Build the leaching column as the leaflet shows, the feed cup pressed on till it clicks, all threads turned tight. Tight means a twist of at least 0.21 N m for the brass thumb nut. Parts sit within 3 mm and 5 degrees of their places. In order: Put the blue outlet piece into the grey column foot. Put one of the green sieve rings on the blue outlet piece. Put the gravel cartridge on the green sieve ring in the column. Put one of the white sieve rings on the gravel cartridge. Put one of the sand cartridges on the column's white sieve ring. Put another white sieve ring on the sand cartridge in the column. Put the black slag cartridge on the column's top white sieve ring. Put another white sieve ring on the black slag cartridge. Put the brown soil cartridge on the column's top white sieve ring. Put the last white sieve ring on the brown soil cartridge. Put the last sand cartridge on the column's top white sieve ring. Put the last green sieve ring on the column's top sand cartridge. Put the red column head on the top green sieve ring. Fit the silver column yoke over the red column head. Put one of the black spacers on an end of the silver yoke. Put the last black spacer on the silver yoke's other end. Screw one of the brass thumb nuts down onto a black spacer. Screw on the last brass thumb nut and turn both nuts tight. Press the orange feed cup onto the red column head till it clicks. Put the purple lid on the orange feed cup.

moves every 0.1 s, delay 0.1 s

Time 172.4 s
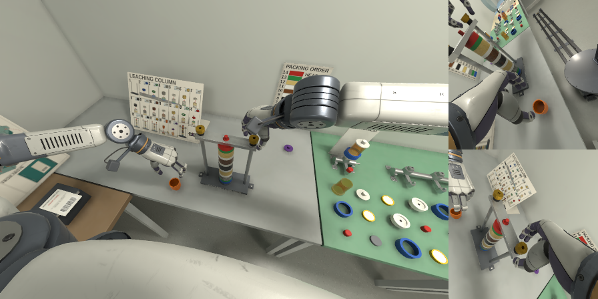C552 R522589331498600505457495590046t515516624i524577625m507577626r490540566l479539560e613534281 L449637327500600499400500500064t515492624i524413625m506413626r490460566l479461560e368558282 E515551

L496525502501491500500
L498514502
L499508501500498500500
L500503500500499500500
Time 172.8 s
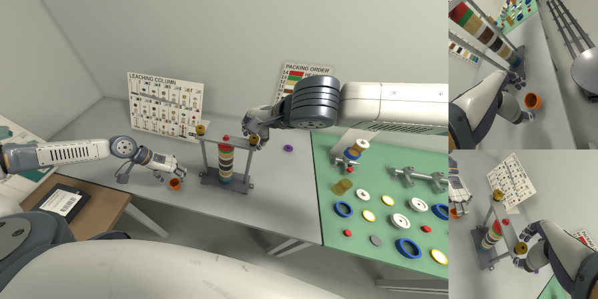C552 R522589331498600505457495590046t515516624i524577625m507577626r490540566l479539560e613534281 L447646328500600500401500489064t515492624i524413625m506413626r490460566l479461560e369559282 E515551

hold
hold
L500500500
hold
hold
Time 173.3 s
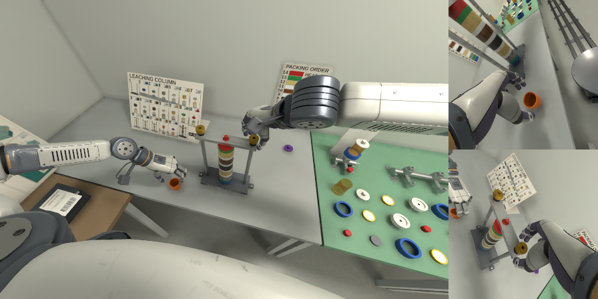C552 R522589331498600505457495590046t515516624i524577625m507577626r490540566l479539560e613534281 L447647328500600500401500489064t515492624i524413625m506413626r490460566l479461560e369559282 E515551

hold
L501500500
L502500500
hold
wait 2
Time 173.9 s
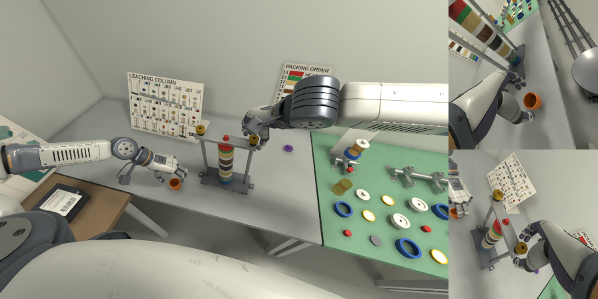C552 R522589331498600505457495590046t515516624i524577625m507577626r490540566l479539560e613534281 L448647328500600500401500489064t515492624i524413625m506413626r490460566l479461560e369559283 E515551

R501501501497493499500
R502501502495484498500
R502501503496472498500e506499494
R501500502499462499500
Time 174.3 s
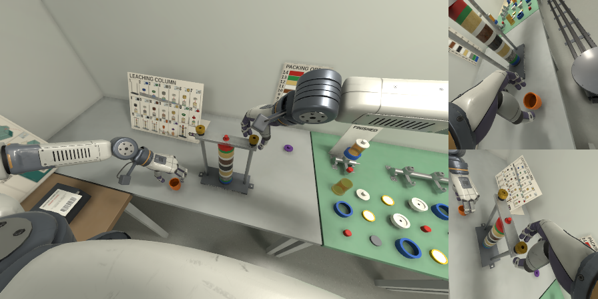C552 R523590331500600500441500580046t515516624i524577625m507577626r490540566l479539560e614534280 L448647328500600500401500489064t515492624i524413625m506413626r490460566l479461560e369559283 E515551

R501499501500457500500
R500499500500455500500e503536506
R500500500500454500500e495543513
R500502500500450500500
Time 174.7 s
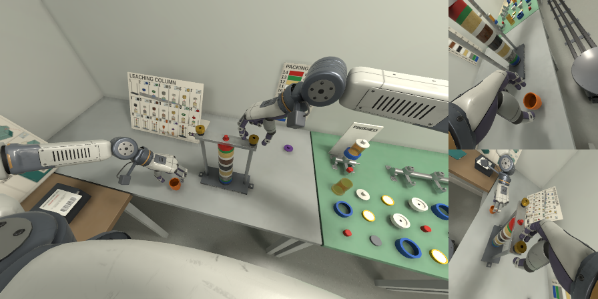C552 R523589332500600500406500535046t515516624i524577625m507577626r490540566l479539560e615544282 L448646328500600500401500489064t515492624i524413625m506413626r490460566l479461560e369559283 E515551

R500501501500449500500
R499500500500464501500
hold
R500500499501497500500
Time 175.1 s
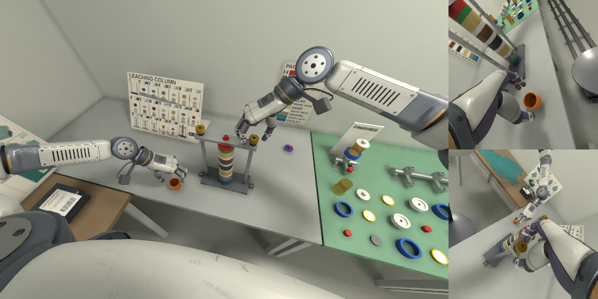C552 R523589332499600499401499487046t515516624i524577625m507577626r490540566l479539560e609552288 L448646328500600500401500489064t515492624i524413625m506413626r490460566l479461560e369559282 E515551

hold
hold
R500500501t500512500i500489500m500487499
hold
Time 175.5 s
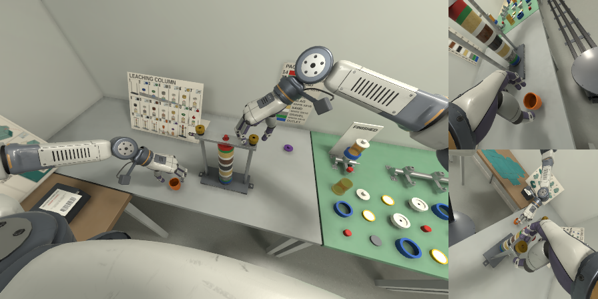C552 R523589332500600500401500487034t515522625i524571625m507570625r490540566l479539560e609552288 L448646328500600500401500489064t515492624i524413625m506413626r490460566l479461560e369559282 E515551

Rt500512500i499488500m500487500
Rt500504500i499498500m500498500
Rt500499500
Rt501510497i499495498m499495497r500500499l500500499
Rt502521493i499489497m499489495r500500497l500500497
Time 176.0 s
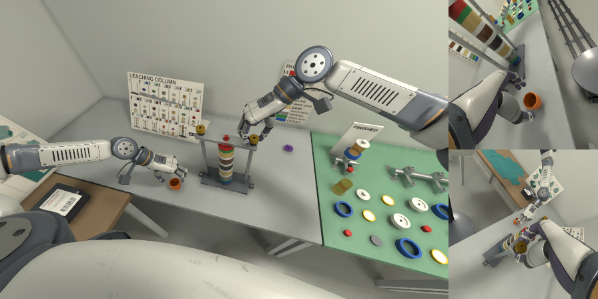C552 R523589332500600500401500487024t515528624i524568625m507566625r490540566l479539559e609552288 L448646328500600500401500489064t515492624i524413625m506413626r490460566l479461560e369559283 E515551

Rt503528489i498484495m499485493l501500497
Rt503526490m499486494r500500497
R500498500t503526490i498484495r500500497l501501498
Rm500486495l500500498
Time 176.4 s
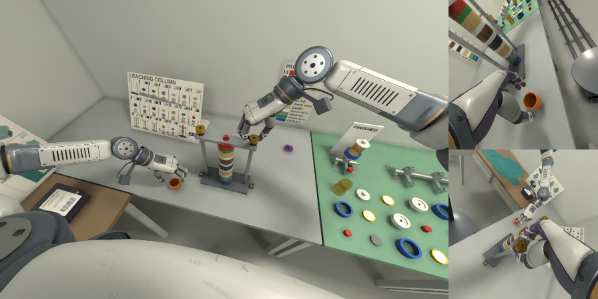C552 R523589332500600500401500487020t515530624i524567625m505564624r490540562l479539556e609552288 L448646328500600500401500489064t515492624i524413625m506413626r490460566l479461560e369559282 E515551

R500498499r500500497l500500498
R500499499m500488495r500500497l500500498
hold
Rr500501497l500501498
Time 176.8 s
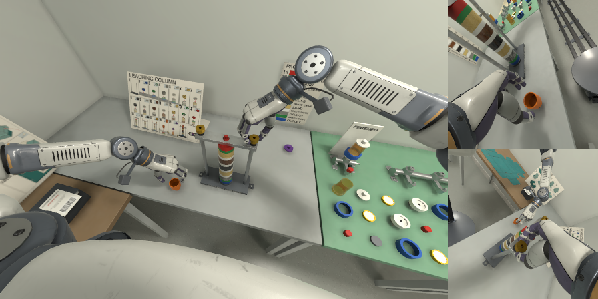C552 R523589332500600500401500487020t515530624i524567625m505563625r490540558l479540553e609552288 L448646328500600500401500489064t515492624i524413625m506413626r490460566l479461560e369559282 E515551

R500500499
R500500499500502500500
R500500499500506500500r499501499l500501499
R500500499500512500500
R501500499500518500500
